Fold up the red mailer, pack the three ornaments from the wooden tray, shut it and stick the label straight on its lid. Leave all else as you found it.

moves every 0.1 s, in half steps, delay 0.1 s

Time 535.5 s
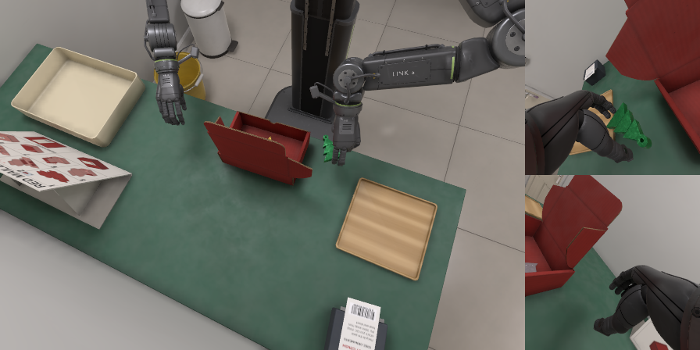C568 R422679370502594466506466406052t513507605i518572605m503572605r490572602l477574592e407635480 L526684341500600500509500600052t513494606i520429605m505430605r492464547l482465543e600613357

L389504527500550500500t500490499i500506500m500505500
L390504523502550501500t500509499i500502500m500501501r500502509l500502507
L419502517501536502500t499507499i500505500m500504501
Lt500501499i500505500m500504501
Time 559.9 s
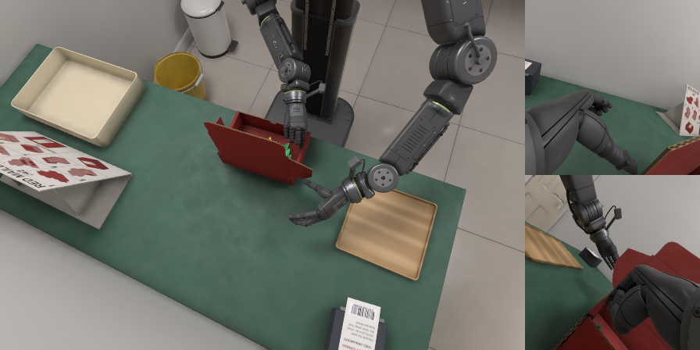C568 R505695349499582443500443418000t517537568i514544606m505537562r491534556l481533550e478664463 L502682306413538533536500593081t513511603i518411604m503411605r490410603l476412585e589637366

hold
Ri501495498
Ri501494498
Ri501495498
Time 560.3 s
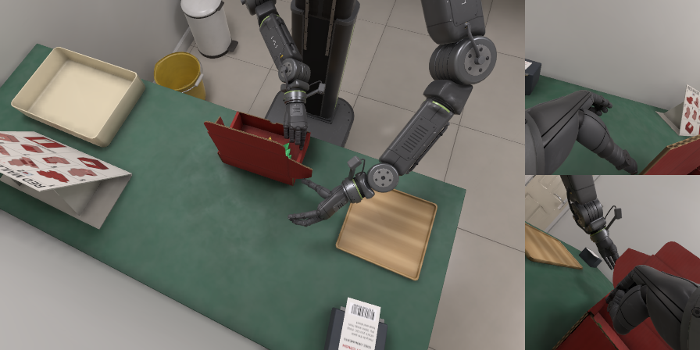C568 R505695349499582443500443418000t517537568i514545606m505537562r491534556l481533550e478665463 L502682306413538533536500593081t513511603i518411604m503411605r490410603l476412585e589638366

Ri501493498
Ri501492498
hold
Ri502491497
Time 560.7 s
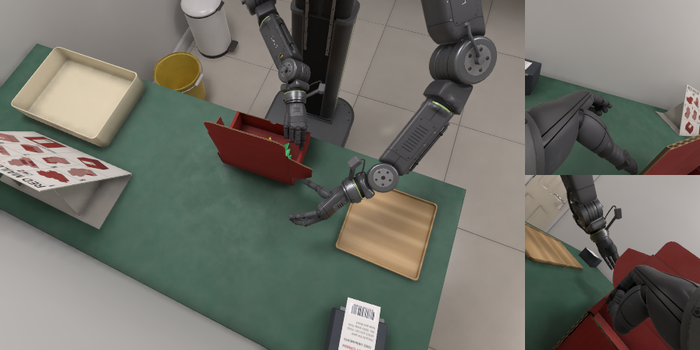C568 R505695349499582443500443418000t517537568i514544606m505537562r491534556l481533550e478665463 L502682306413538533536500593081t513511603i518411604m503411605r490410603l476412585e589638366

Ri502490496
Ri502489496
hold
hold
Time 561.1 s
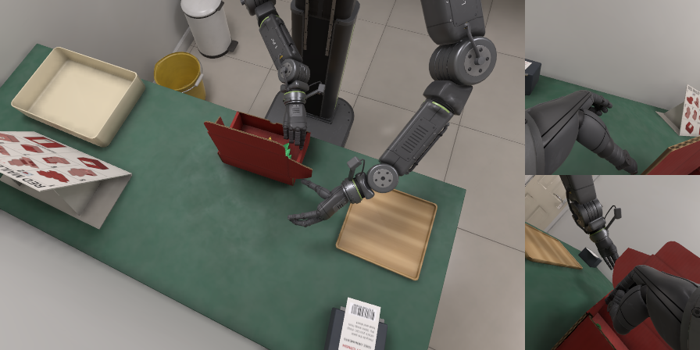C568 R505695349499582443500443418000t517537568i514542605m505537562r491534556l481533550e478665462 L501682306413538533536500593081t513511603i518411604m503411605r490410603l476412585e589638366

hold
Ri502490496
Ri502489496
hold
hold
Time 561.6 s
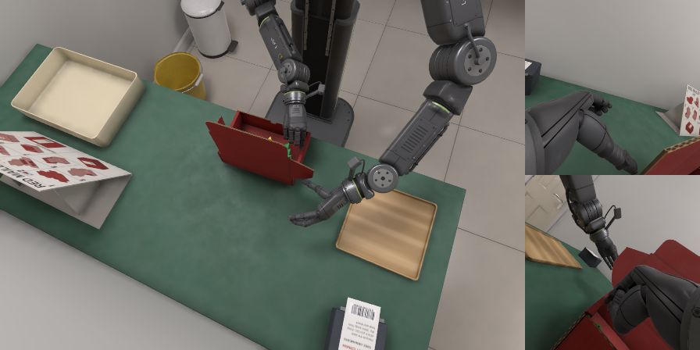C568 R505695349499582443500443418000t517537568i516543605m505537562r491534556l481533550e478665462 L501682306413538533536500593081t513511603i518411604m503411605r490410603l476412585e589638366

Ri500489496
Ri500488495
hold
hold
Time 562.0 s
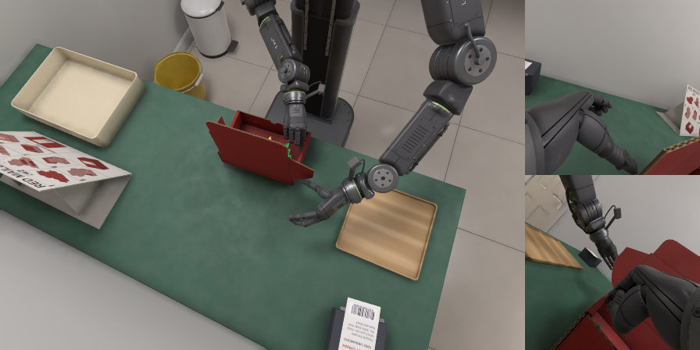C568 R505695349499582443499443418000t517537568i516543606m505537562r491534556l481533550e478665462 L502682306413538533536500593081t513511603i518411604m503411605r490410603l476412585e589638366

Ri501486494
hold
hold
hold
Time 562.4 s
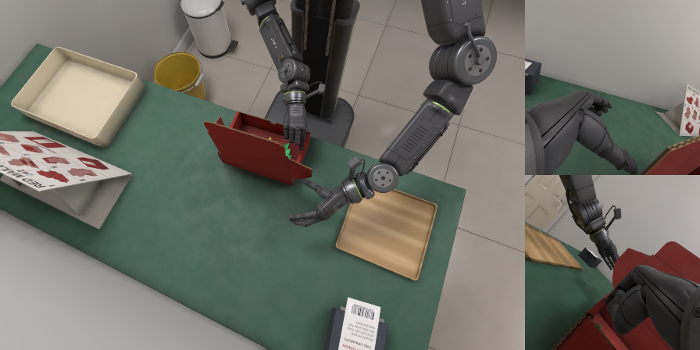C568 R505695349499582443500443418000t517537568i514543605m505537562r491534556l481533550e478665462 L502682306413538533536500593081t513511603i518411604m503411605r490410603l476412585e589638366

Ri503486494
hold
Ri503485494
hold
Ri504484493
hold
Ri504484493
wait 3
Ri504483492
hold
hold
Ri504482492
hold
